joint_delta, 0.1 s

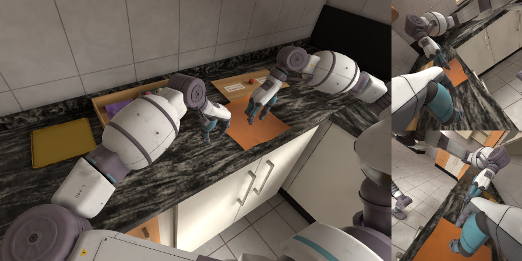R joints 121 55 -72 114 -64 74 144, 614 -119 97, 0 0 -100, -9 100 0, 22, tips 21 29 153, 22 87 155, 9 55 93. L joints 122 55 -73 120 108 -68 -21, 600 91 95, 1 0 -100, -9 100 0, 21, tips 21 -29 153, 22 -87 155, 8 -54 93. Torso joints 309. Base. Camera 155 445 662, 61 -38 -70, -47 -88 7

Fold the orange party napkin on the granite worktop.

R500500500500500500500501t500500500i500499500m500500500 Lt500500500i500500500m500500500 B495469499
